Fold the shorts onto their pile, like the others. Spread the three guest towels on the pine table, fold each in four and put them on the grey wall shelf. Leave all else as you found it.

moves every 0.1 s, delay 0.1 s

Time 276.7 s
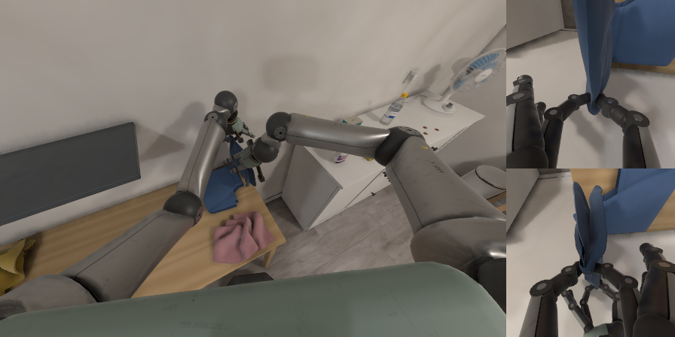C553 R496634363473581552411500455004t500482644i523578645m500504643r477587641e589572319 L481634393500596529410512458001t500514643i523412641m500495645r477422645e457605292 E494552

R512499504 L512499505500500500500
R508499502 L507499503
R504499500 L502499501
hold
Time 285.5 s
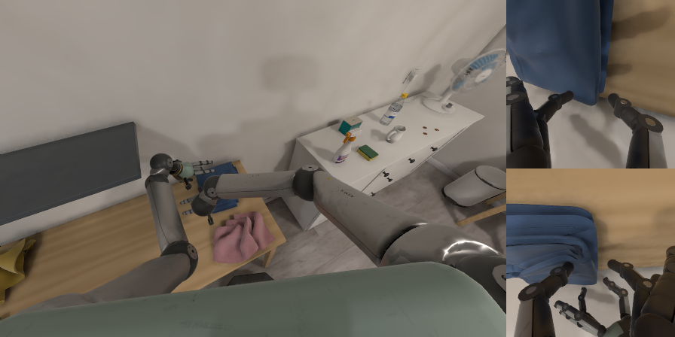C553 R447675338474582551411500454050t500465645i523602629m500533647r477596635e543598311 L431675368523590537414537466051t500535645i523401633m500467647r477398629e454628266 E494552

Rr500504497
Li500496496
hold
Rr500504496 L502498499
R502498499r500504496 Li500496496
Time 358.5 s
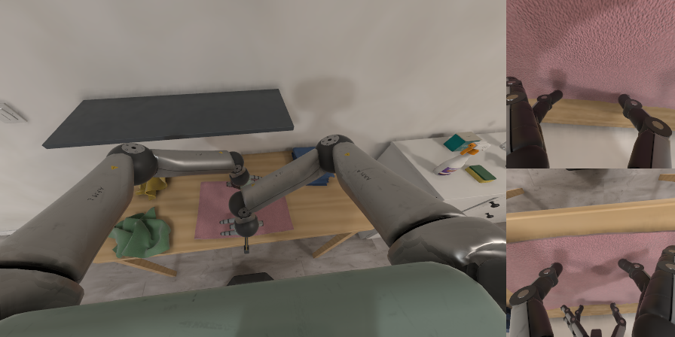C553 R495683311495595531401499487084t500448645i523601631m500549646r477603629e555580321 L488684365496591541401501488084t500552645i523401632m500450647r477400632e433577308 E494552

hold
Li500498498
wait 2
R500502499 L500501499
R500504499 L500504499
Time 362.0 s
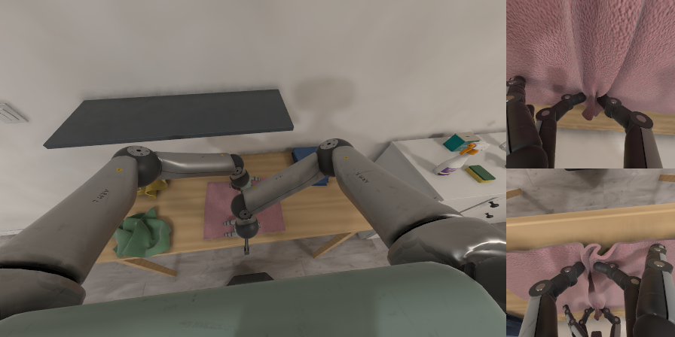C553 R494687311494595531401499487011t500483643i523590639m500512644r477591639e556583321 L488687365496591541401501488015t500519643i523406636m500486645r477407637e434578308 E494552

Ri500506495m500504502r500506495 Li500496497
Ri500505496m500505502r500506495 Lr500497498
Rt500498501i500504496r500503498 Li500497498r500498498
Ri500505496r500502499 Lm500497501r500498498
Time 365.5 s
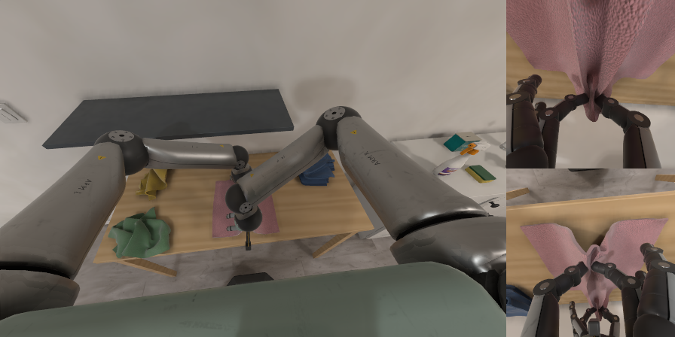C553 R497666310495595531401499487002t500488643i523578645m500508644r477578645e551561325 L490667364493584554401500487005t500514642i523423645m500492643r477423645e431568310 E494552

R508479499e507480502 L507479499503500500500
R509480500e507479501 L509480500503500500500e507490502
R509480501e505472500 L510480500e511489502
R511481500e507473499 L511481500502500501500
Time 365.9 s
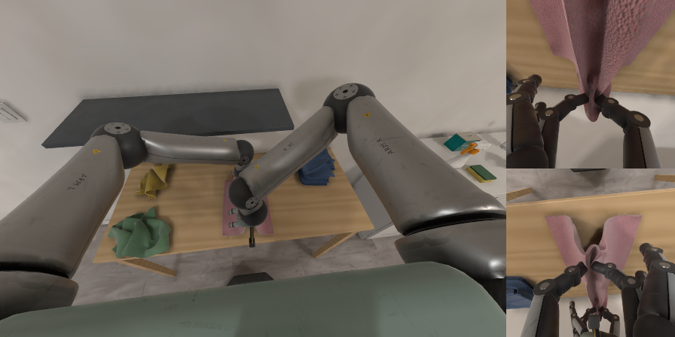C553 R500657310496595530401500487002t500488643i523577645m500508644r477578645e553550326 L493657365493581558401501487005t500514642i523423645m500492643r477423645e433564311 E494552

R512481500499500499500 L512482500502500501500
R514481500 L514481501502500500500
R515482501 L515482501502500500500
R516483501 L516483501502500501500
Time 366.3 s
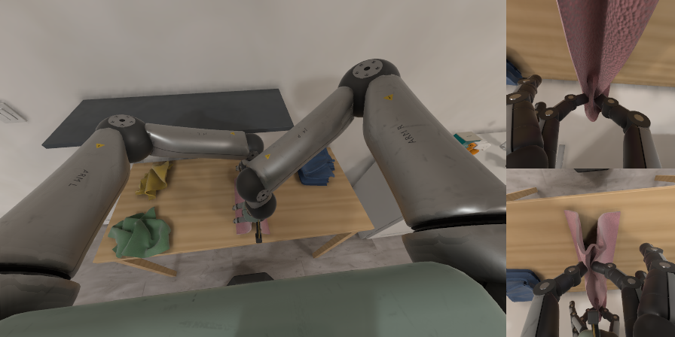C553 R506648311496595530401500487002t500488643i523577645m500508644r477578645e557540326 L499649365493580560401500487005t500514642i523423645m500492643r477423645e437560312 E494552

R517483501 L517482501503499501500
R516484500499500500500 L517484500
R515486500 L515487500502500500500
R512490501 L512489501e511493501
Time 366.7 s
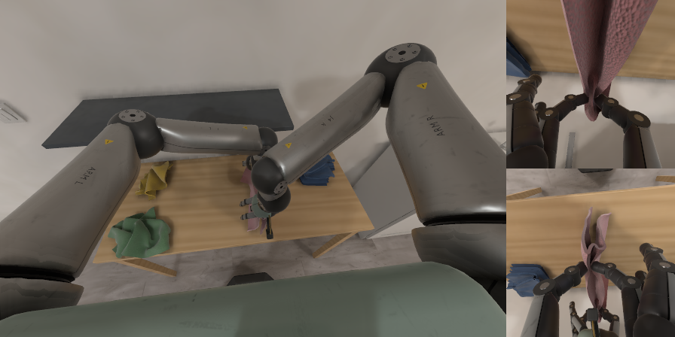C553 R512642312496596529401500487002t500488643i523577645m500508644r477578645e567534325 L505642366491578562401500487005t500514642i523423645m500492643r477423645e444558312 E494552

R508493500 L508492500501500500500e511491500
R504496499 L504495500e507492501
R501498499
hold
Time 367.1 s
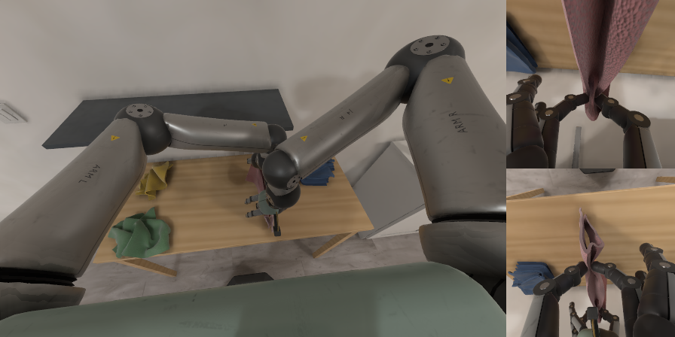C553 R517639313496596529401500487002t500488643i523577645m500508644r477578645e573531324 L510639367492577564401500487005t500514642i523423645m500492643r477423645e449555313 E494552

hold
hold
hold
hold
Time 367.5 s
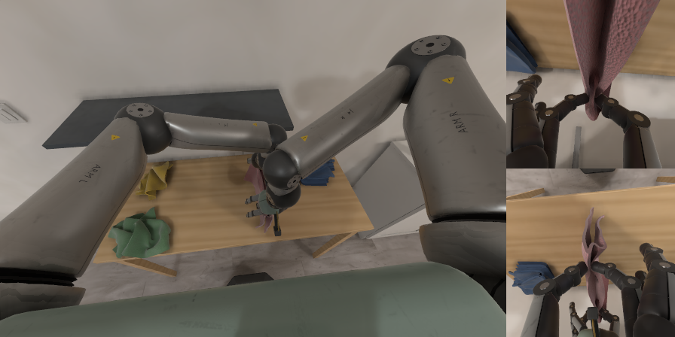C553 R517639313496596529401500487002t500488643i523577645m500508644r477578645e573531324 L510639367492577564401500487005t500514642i523423645m500492643r477423645e449554313 E494552

hold
L498499499
hold
hold
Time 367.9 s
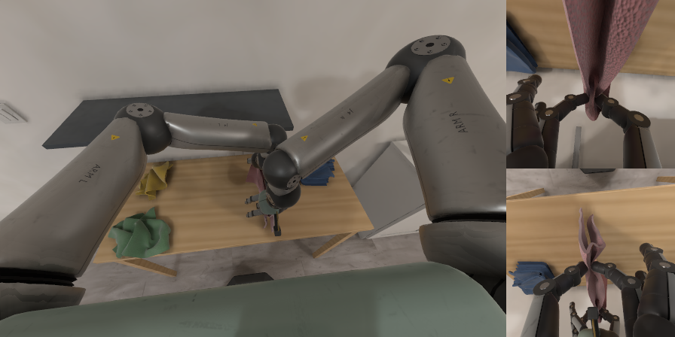C553 R517639313496596529401500487002t500488643i523577645m500508644r477578645e573531324 L510639367492577564401500487005t500514642i523423645m500492643r477423645e449554313 E494552

hold
hold
hold
hold
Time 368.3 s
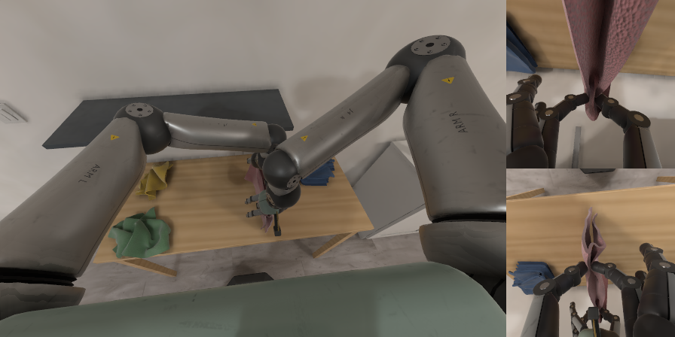C553 R517639313496596529401500487002t500488643i523577645m500508644r477578645e573531324 L510639367492577564401500487005t500514642i523423645m500492643r477423645e449554313 E494552

hold
hold
hold
hold
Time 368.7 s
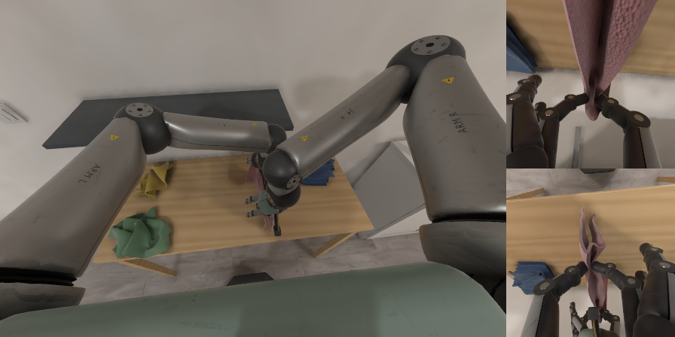C553 R517639313496596529401500487002t500488643i523577645m500508644r477578645e573531324 L510639367492577564401500487005t500514642i523423645m500492643r477423645e449554313 E494552

hold
hold
hold
hold
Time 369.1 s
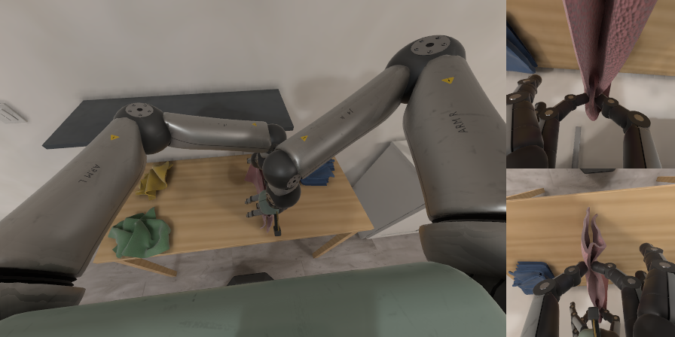C553 R517639313496596529401500487002t500488643i523577645m500508644r477578645e573531324 L510639367492577564401500487005t500514642i523423645m500492643r477423645e449554313 E494552

hold
hold
hold
hold
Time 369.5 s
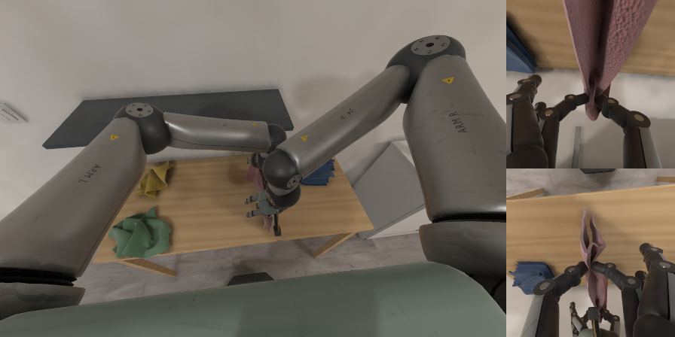C553 R517639313496596529401500487002t500488643i523577645m500508644r477578645e573531324 L510639367492577564401500487005t500514642i523423645m500492643r477423645e449554313 E494552

hold
hold
hold
hold
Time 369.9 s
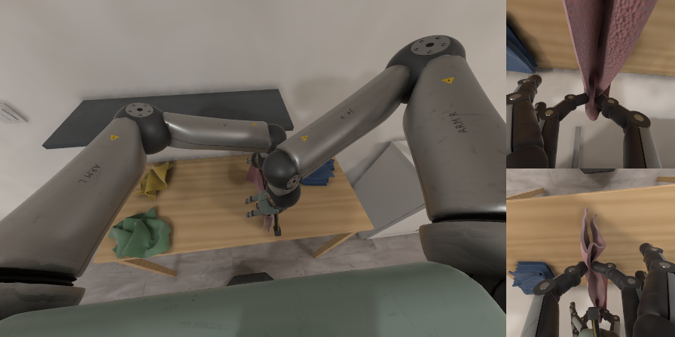C553 R517639313496596529401500487002t500488643i523577645m500508644r477578645e573531324 L510639367492577564401500487005t500514642i523423645m500492643r477423645e449554313 E494552

hold
hold
hold
hold
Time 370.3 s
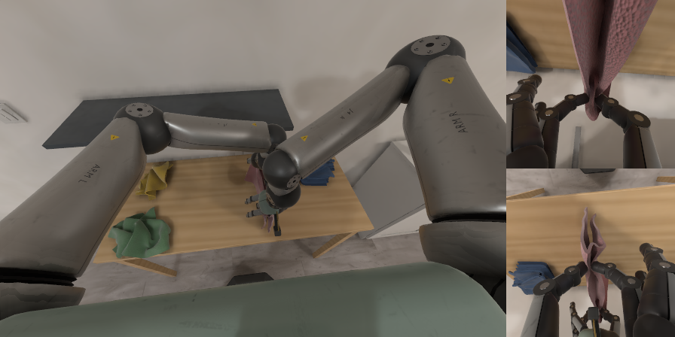C553 R517639313496596529401500487002t500488643i523577645m500508644r477578645e573531324 L510639367492577564401500487005t500514642i523423645m500492643r477423645e449554313 E494552

hold
hold
hold
hold
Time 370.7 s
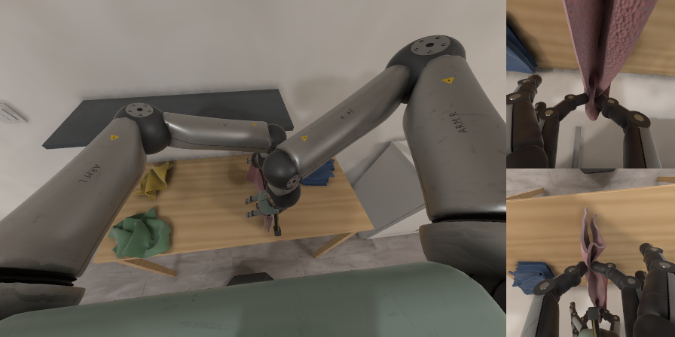C553 R517639313496596529401500487002t500488643i523577645m500508644r477578645e573531324 L510639367492577564401500487005t500514642i523423645m500492643r477423645e449554313 E494552

hold
hold
hold
hold
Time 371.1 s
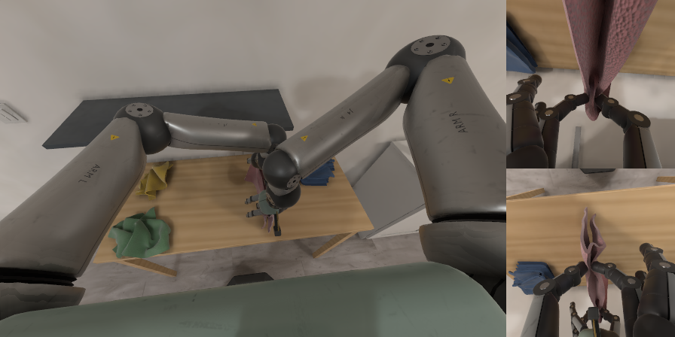C553 R517639313496596529401500487002t500488643i523577645m500508644r477578645e573531324 L510639367492577564401500487005t500514642i523423645m500492643r477423645e449554313 E494552

hold
hold
hold
hold
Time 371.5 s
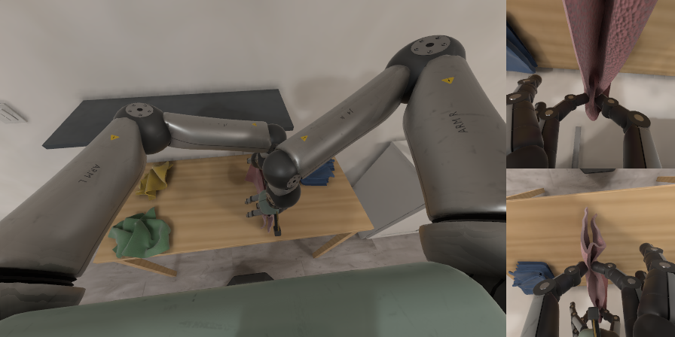C553 R517639313496596529401500487002t500488643i523577645m500508644r477578645e573531324 L510639367492577564401500487005t500514642i523423645m500492643r477423645e449554313 E494552

hold
hold
R498502498 L498502498
R497505498 L497505498
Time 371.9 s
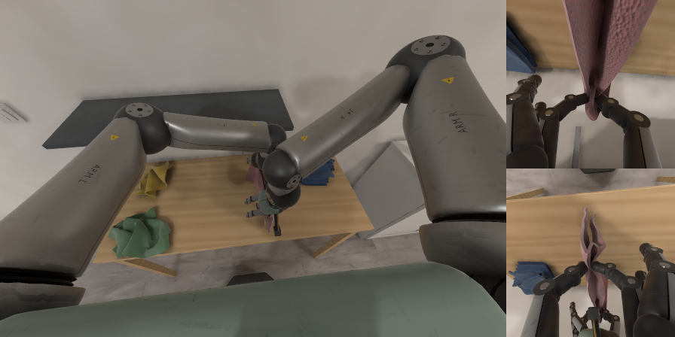C553 R517639313496596529401500487002t500488643i523577645m500508644r477578645e573531324 L510639367492577564401500487005t500514642i523423645m500492643r477423645e449554313 E494552

R495508498 L495508498500501499500
R492510498 L492510498499501499500
R489511498 L490511498499501498500
R488511498 L488511498
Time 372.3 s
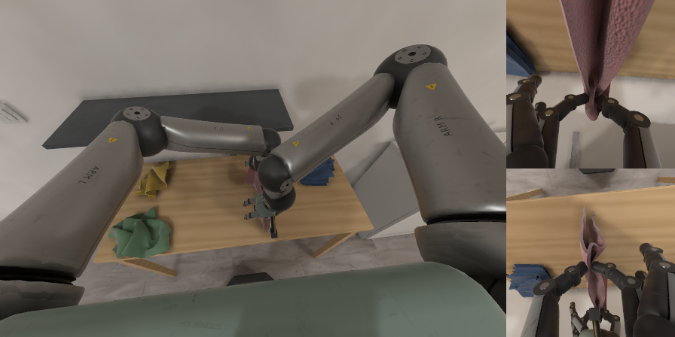C553 R515643312496596529401500487002t500488643i523577645m500508644r477578645e570535325 L507643367493577563401501488005t500514642i523423645m500492643r477423645e446556313 E494552

R487510496e483507502 L486510497499501498500
R485509496 L485509496499501498500m500529483
R484508497 L484508496500501498500
R483507497 L483507497500502498500
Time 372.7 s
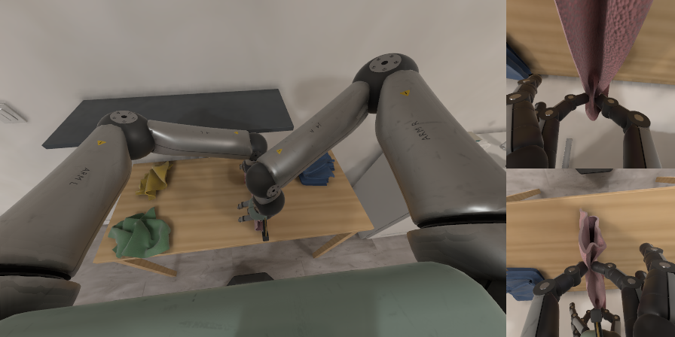C553 R509648311496596529401500487002t500488643i523577645m500508644r477578645e562538326 L501648366496578562401503489005t500514642i523423645m500492643r477423645e439558312 E494552

R483507497 L483507497499502498500
R484508497 L483508497499501498500
R485509497 L484509497499501498500e481500497
R485509497500501499500 L485509497499502498500e482499496
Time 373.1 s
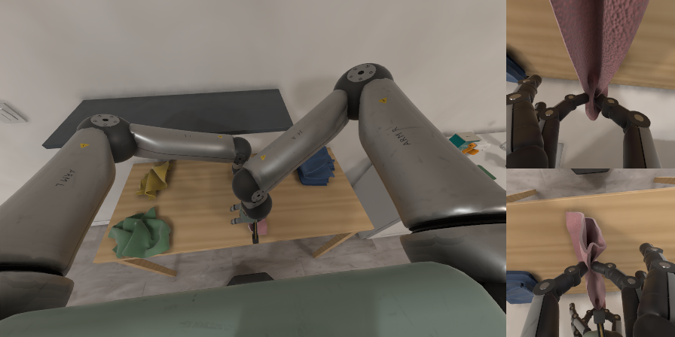C553 R502651311496596529401500487002t500488643i523577645m500508644r477578645e555542326 L494652365500579562401506492005t500514642i523423645m500492643r477423645e429560311 E494552

R485509497 L485509497500502497500
R485510497 L485510497500502497500
R486510497500500499500 L485510497499502498500
R486511497 L486510497499502498500
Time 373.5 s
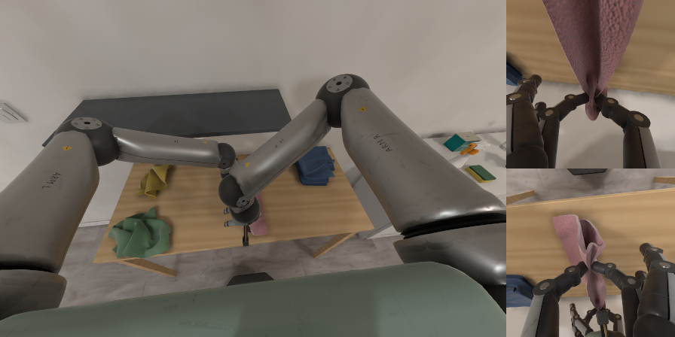C553 R495656310498596528401501488002t500488643i523577645m500508644r477578645e547546325 L488656364504579561401510494005t500514642i523423645m500491644r477423645e420560309 E494552

R486511498499500499500 L486510497499502497500
R486510498 L486510497499502497500m500530482
R487510497500500499500 L486510497499502497500e485501493
R487511497 L487511497500502497500e485500494
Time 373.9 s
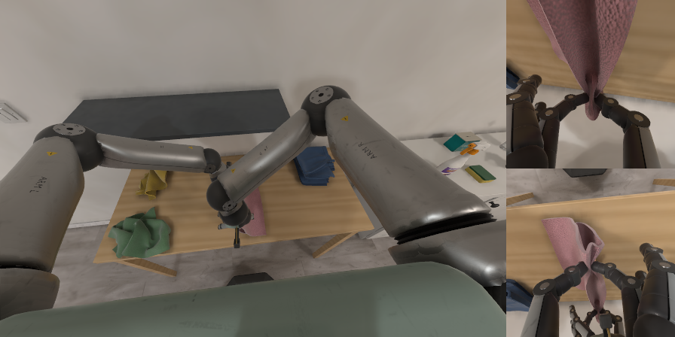C553 R489661309499596527401503488002t500488643i523577645m500508644r477578645e540551324 L481661363509580559401513497005t500514642i523423645m500491644r477423645e412561306 E494552

R487511497500500499500 L487511498500502497500
R487510497 L487511497499502497500t500479491
R487511497500501499500 L486510498499501497500
R487512497e485509494 L487511497499502497500
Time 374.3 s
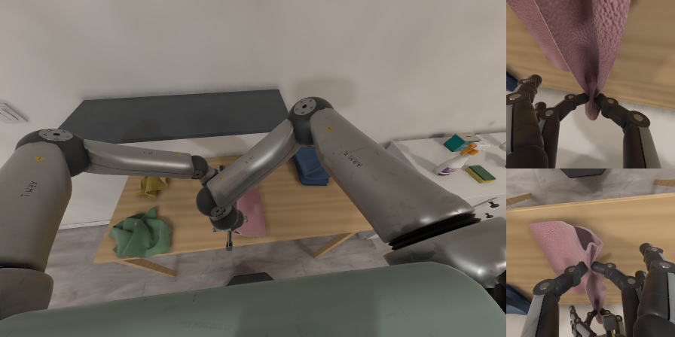C553 R483667308501596527401505488002t500488643i523577645m500508644r477578645e533556322 L475667363514580559402518500005t500514642i523423645m500491644r477423645e406562303 E494552

R487511498e486507494 L487512497498502497500t500479490m500531481
R488511498499500499500t500521489 L487512498499502497500m500532480e486510490
R489511498 L488511498499502497500e484516487
R488511498 L488511498499502496500
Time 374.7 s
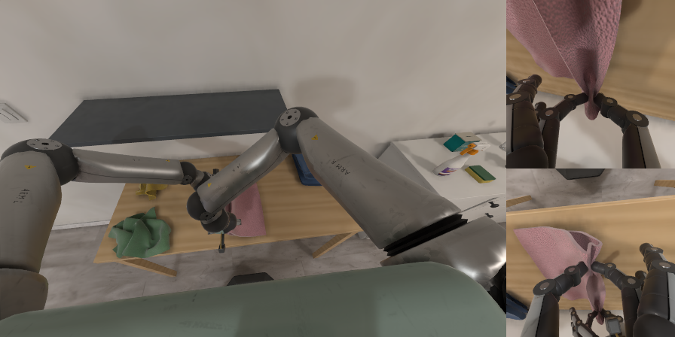C553 R477672308503596526401506489002t500488643i523577645m500508644r477578645e527560319 L469672362519580557402522502005t500513643i523423645m500491645r477423645e400565299 E494552

R488512497500500499500 L488512498499502496500
R488512497e491517493 L488511498498502497500
R489512497e496521494 L488512497498502497500
R490512498e494519493 L489512497498502497500e492510491
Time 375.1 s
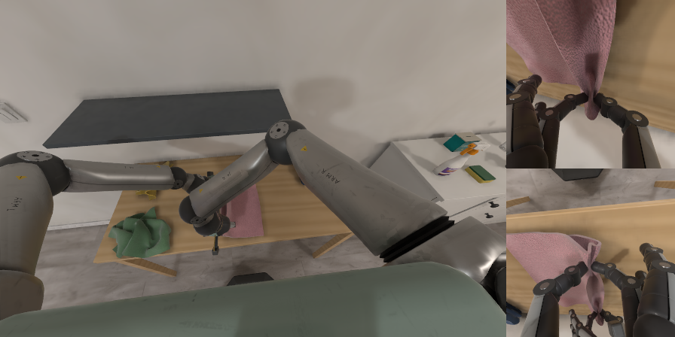C553 R471677307504596526401507489002t500488643i523577645m500508644r477578645e522565316 L464677361525580554404527505005t500513643i523423645m500490645r477423645e394569294 E494552

R490511498501500500500e493516492 L490511498499502497500e492512490
R491509498e494515493 L490509499499501497500e493511491
R493507498500500499500e497514494 L493506498499501497500
R497505499e499511496 L496504498
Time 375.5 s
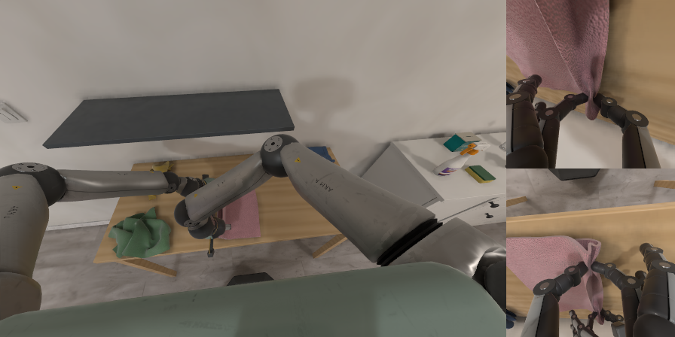C553 R467682306505596527401508489002t500488643i523577645m500508644r477578645e520572313 L459682361530580551405532506005t500512643i523423645m500490645r477423645e391573290 E494552

L499502499
R501500499
hold
hold
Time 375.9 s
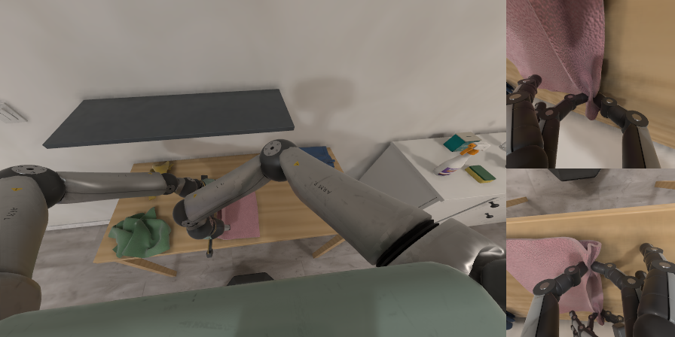C553 R466683306506596526401509489002t500488643i523577645m500508644r477578645e519575311 L458684360531580551406533507005t500512643i523423645m500490645r477423645e390574289 E494552

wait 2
L502499500
R502499500
hold
L501499499
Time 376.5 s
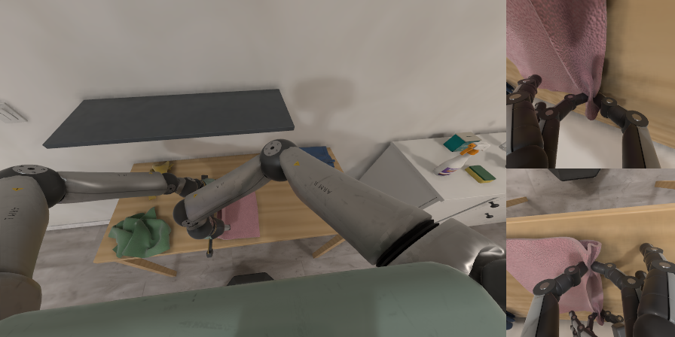C553 R466683306505596526401509489002t500488643i523577645m500508644r477578645e519575311 L459684361531580551406533507005t500512643i523423645m500490645r477423645e390574289 E494552

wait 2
R499499499t500517491i500503499m500475485r500502499 L499499499t500483492i500497499m500528483r500497499
R497498498t500500499i500511495m500495497r500511494 L497498499t500500499i500488494m500508495r500488494
R496498498500500501500t500480502i500520488m500521503r500520488 L496498498t500520502i500480489m500482501r500484491
R496499499t500473502i500518488m500530503 L496498498t500527502i500482489m500472501r500483489
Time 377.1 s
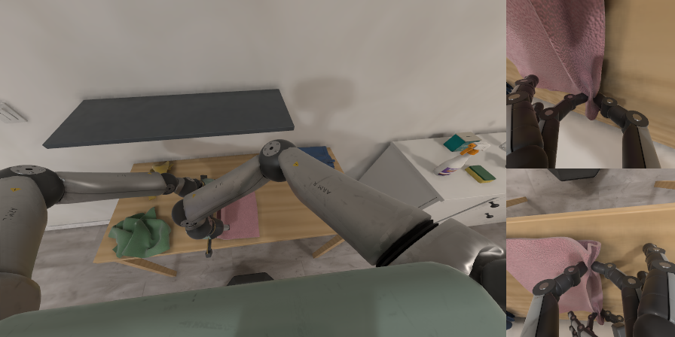C553 R465683306505596526401508489005t500486643i523584642m500509644r477583642e519575311 L458683360531580551406532507007t500514643i523416642m500489645r477416642e390574289 E494552

R497499499t500472501i500513491m500533502r500512492 L497498499t500528501i500487491m500469501r500486490
R497498498t500484500i500509493m500518500r500508494 L497498499t500517501i500494495m500482501r500490492
R497498498t500493500m500506500r500506495 L497499499t500507500m500494500r500493495
R496499499t500499500 L497499498t500501500i500496497
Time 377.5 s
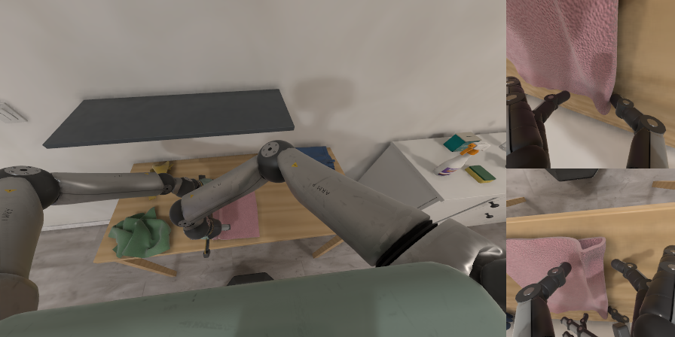C553 R463683306505596526401508489061t500460645i523602630m500539646r477600632e518575311 L456683360531580551406532507062t500540645i523400632m500461646r477400631e389573288 E494552

R496499499 L496498498
R497498499500500501500m500499500 L496498499m500501500
R497498499 L497498499
R497499499 L497499499i500498498
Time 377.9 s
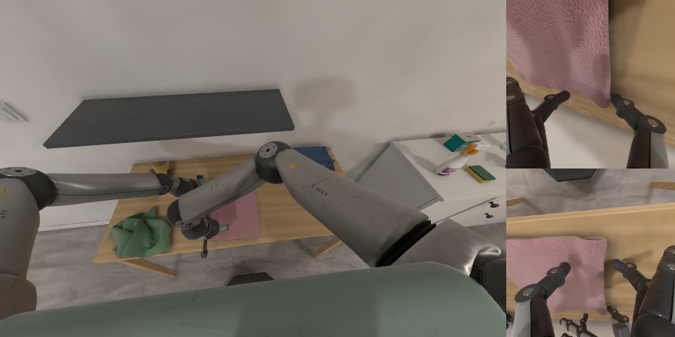C553 R461682306504596526401507489061t500460645i523602630m500539647r477602629e517575310 L454683360531580551406533507061t500540645i523399631m500461646r477397629e387573287 E494552

R497499498 L497498498
R497498498 L496498498
hold
R500499499
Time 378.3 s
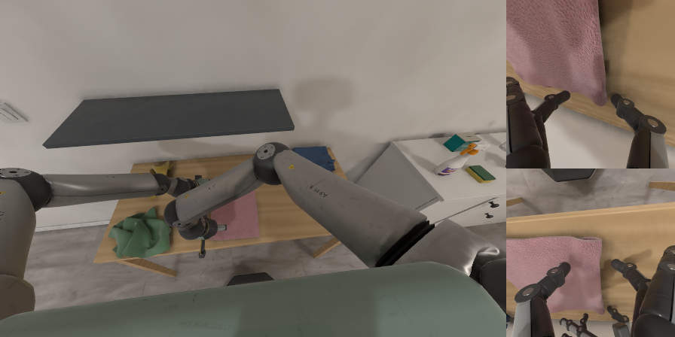C553 R459682305504596526401507489060t500460645i523602630m500539647r477602629e516575309 L452682360531580551406533507061t500540645i523399631m500462646r477397629e386572286 E494552

hold
hold
R501493499t500496500m500503500 L501493499t500504500m500497500
R501487499t500493500m500506500 L501487499t500507500m500493500
R502486500499502501500m500506500 L501486499498497500500
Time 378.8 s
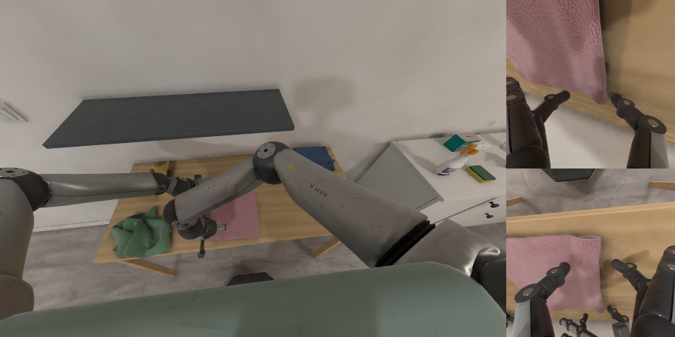C553 R459680305504596526401507489063t500459645i523602630m500540647r477602629e516575309 L452681360531580551406533507063t500541645i523399631m500460646r477397629e386572286 E494552

R503487500498506502500 L501487498496494499500m500496500
R509489503496510504500 L501488497494491498500
R516491505494513505500 L501491494492487497500
R523493507494515505500 L500493490492485497500e501496502
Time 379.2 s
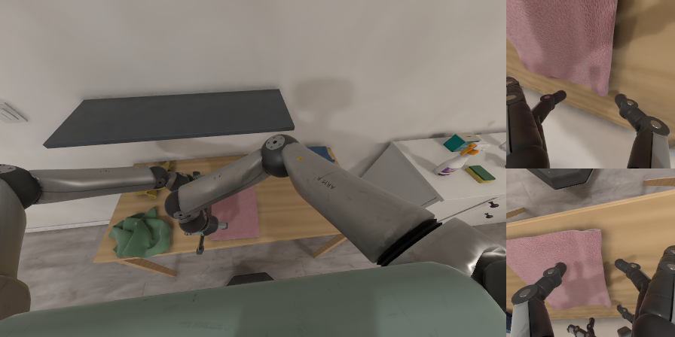C553 R462675306502598521400503500073t500454645i523602630m500544647r477602629e520573313 L452676359528583549407535494073t500546645i523399631m500456646r477397629e385569286 E494552

R528494508494515505500 L500493488492485497500
R532494510493515506500e546499517 L499493486491486497500
R534495511493515506500e549498515 L500494485491486496500
R535496512493515505500 L500496484491485496500
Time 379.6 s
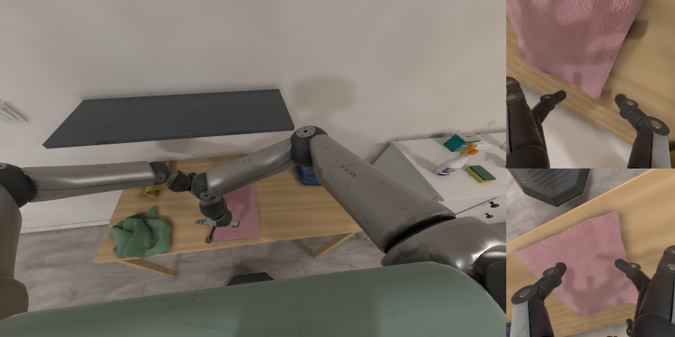C553 R474673310498599511403495523073t500454645i523602630m500544647r477602629e537573320 L451673353522587543413538468073t500546645i523399631m500456646r477397629e384567285 E494552

R534497511493515505500 L500497483491485497500
R532498511494515505500 L500497485491485497500
R528499511494515505500 L501497486491486497500
R522499511494515505500 L501498487491486497500
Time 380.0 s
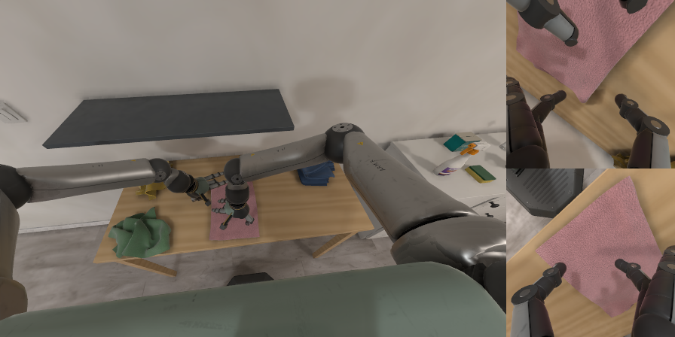C553 R486672315493600503410492543073t500454645i523602630m500544647r477602629e559573324 L451672347519591537424537447073t500546645i523399631m500456646r477397629e383567284 E494552

R516499510494515505500 L501498489491486496500
R513499509495514504500 L502499490491486495500
R510500509496514504500 L502500492492486495500e503500503
R509501510496514504500 L503501492492486494500
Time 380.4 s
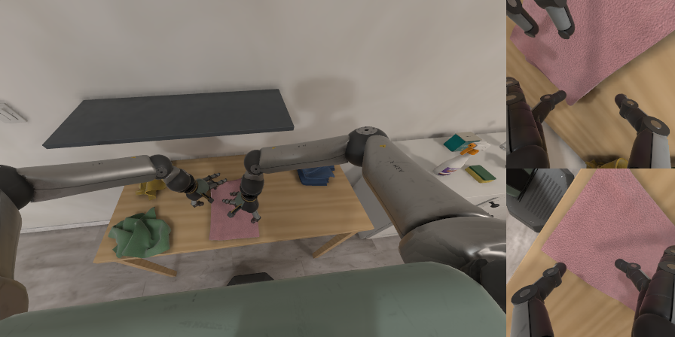C553 R494672320485599497424491565073t500454645i523602630m500544647r477602629e573575323 L451672342519594527442533425073t500546645i523399631m500456646r477397629e383568284 E494552

R509502510496514504500 L504500492491486494500
R508502510496515504500e516502496 L505501491491486494500
R508502511496515504500 L506502492492486494500
R507502511497514504500 L505502493492486494500
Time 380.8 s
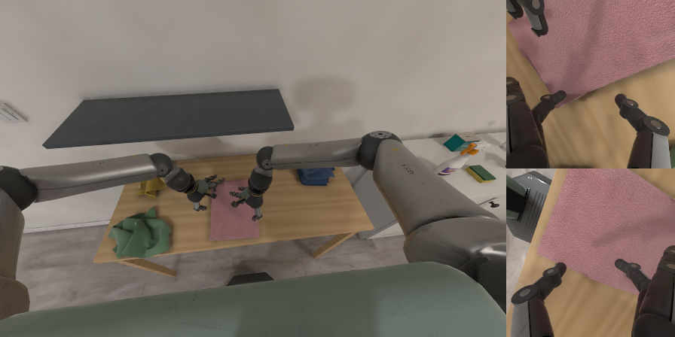C553 R497673326478597494441492581073t500454645i523602630m500544647r477602629e581577321 L453673338522596519463527411073t500546645i523399631m500456646r477397629e383569284 E494552

R506503510497514504500 L506502493491486494500
R505504511496514504500 L506504493491486494500
R504504512496514505500 L507504494492486494500
R504505512497514505500 L508505494492486494500
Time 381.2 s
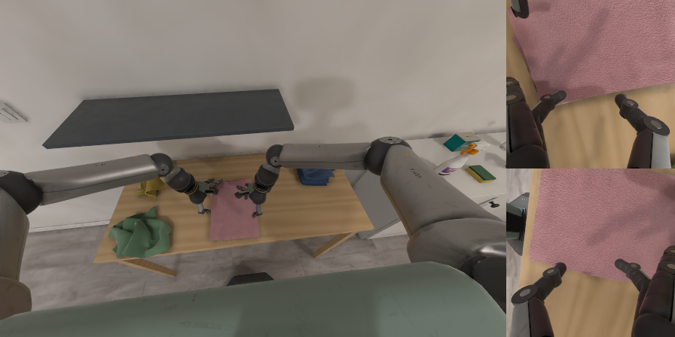C553 R499675331471596494460494592073t500454645i523602630m500544647r477602629e587579318 L455675336528595512486517402073t500546645i523399631m500456646r477397629e383572284 E494552

R503505511497514504500 L508505495492487494500
R502505510497513503500 L507505495493488495500
R501505509497511503500 L507504496494489496500
R500504507498508503500 L505504496495492497500
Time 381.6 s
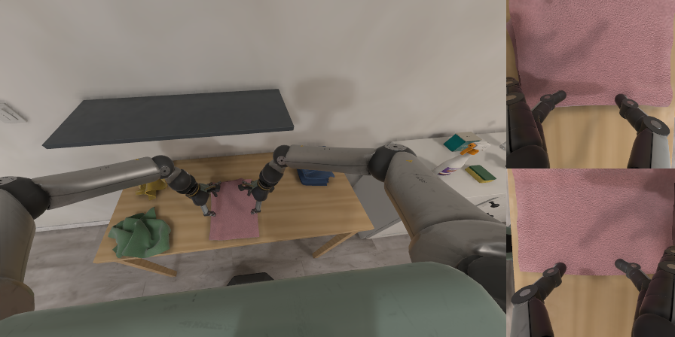C553 R500677336466594495478497598073t500454645i523602630m500544647r477602629e590583316 L458677334534594508504507400073t500546645i523399631m500456646r477397629e384576283 E494552

R501503504499506502500 L504502498497495497500e502502501
L502500499499497498500e502500502
R500499500
R500499499500500500500
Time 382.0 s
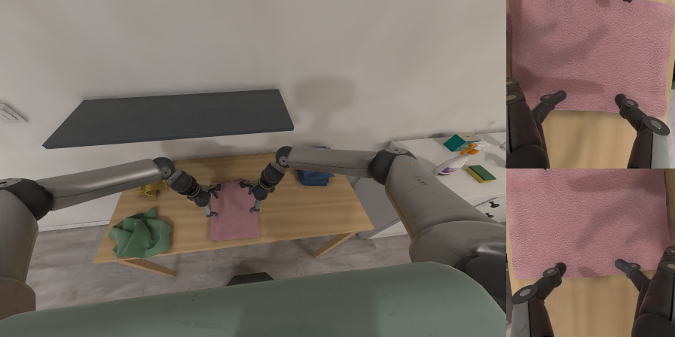C553 R499678338463593497487499599073t500454645i523602630m500544647r477602629e591584314 L460678333537593506513501401073t500546645i523399631m500456646r477397629e385577283 E494552

hold
hold
hold
R499504498 L501504498
R497509496 L501509497
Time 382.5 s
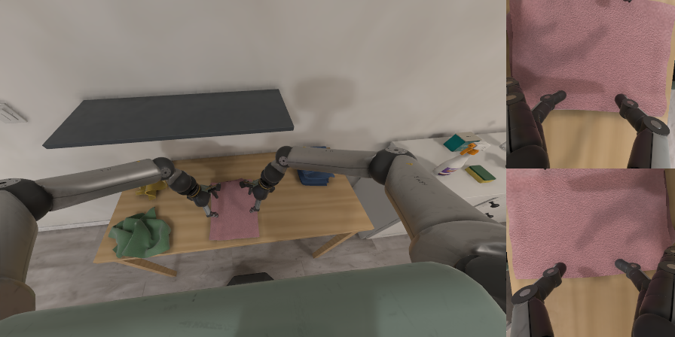C553 R499679338463593496488499599073t500454645i523602630m500544647r477602629e591584314 L460679333537593506513501401073t500546645i523399631m500456646r477397629e384577283 E494552

R497510495 L501511497
R497509496 L501510498
R498505498 L501506498
hold
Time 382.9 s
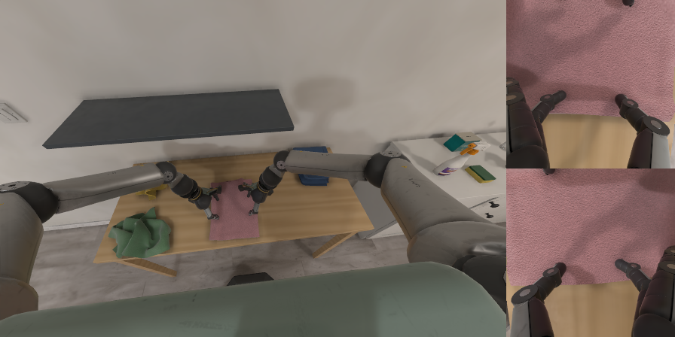C553 R498683337463593496487499599073t500454645i523602630m500544647r477602629e590587314 L460683332537593506513501401073t500546645i523399631m500456646r477397629e386579283 E494552

R501500499
hold
hold
R501501499 L500502500
R501504499e497499502 L500504500
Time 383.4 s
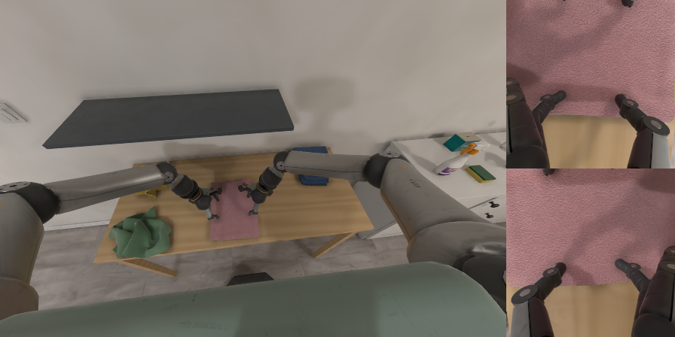C553 R498683337463593496487499599073t500454645i523602630m500544647r477602629e589587314 L460684332537593506513501401073t500546645i523399631m500456646r477397629e386580283 E494552

R500505499 L501505499
R500505499 L501505499
R500504499 L500504499
R500504499 L500504499
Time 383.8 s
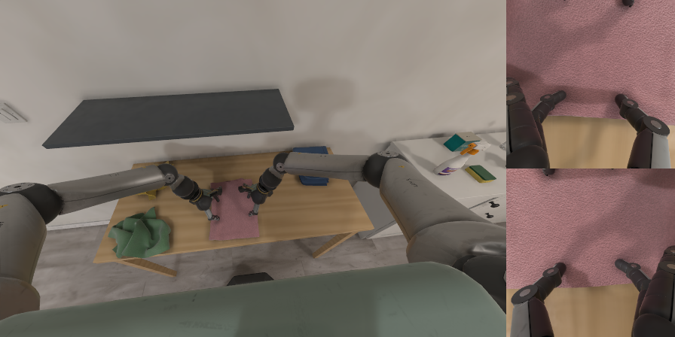C553 R498685337463593496488499599073t500454645i523602630m500544647r477602629e589587314 L460686332537593506513501401073t500546645i523399631m500455646r477397629e386581283 E494552

R500504499m500501500
hold
hold
Rt500502500m500498500 Lt500498500i500498498m500502500
